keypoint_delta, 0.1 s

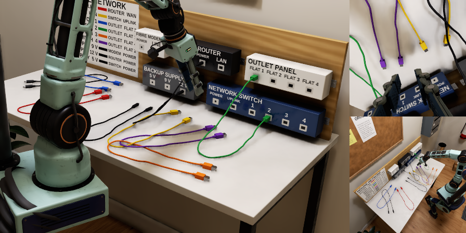R 81 538 1441, 34 91 24, -55 -1 84, 32. Base. Camera 1492, 2 41 91, 100 -4 0

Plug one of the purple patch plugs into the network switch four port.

R538528493502500490510500495 B500500500
